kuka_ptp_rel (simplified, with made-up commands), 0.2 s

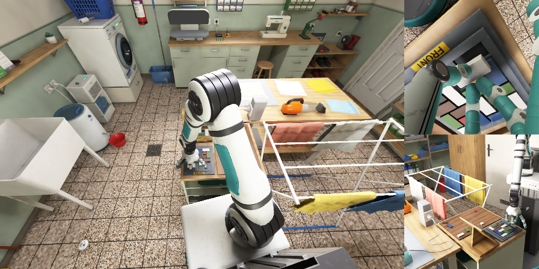R joints -18 35 124 0 21 31, 454 131 62, 0 0 -100, 98 -21 0, 11, tips 0 -13 147, 89 -29 145, 7 12 146, -7 12 145, -89 -29 145. Torso joints 805. Base. Camera 16 170 885, 61 -15 -78, -24 -97 0

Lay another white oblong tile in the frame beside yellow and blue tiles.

PTP_REL {A1 -0.91, A2 1.05, A3 -0.13, A4 0.02, A5 -1.00, A6 0.16}
GRIP(0.0)
